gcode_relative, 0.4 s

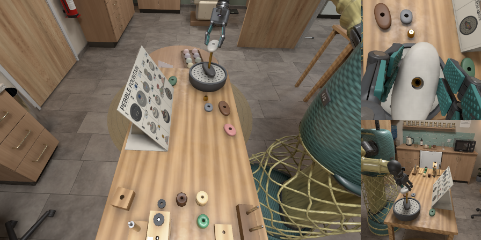R 615 -354 1050, 3 55 -84, 100 -6 -1, 57. Base. Camera 504 504 1458, 20 -60 -78, -95 -33 1

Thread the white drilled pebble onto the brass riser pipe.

G91 G1 X2.9 Y1.3 Z-7.3 A0.0 B0.0 C0.0 S46.7
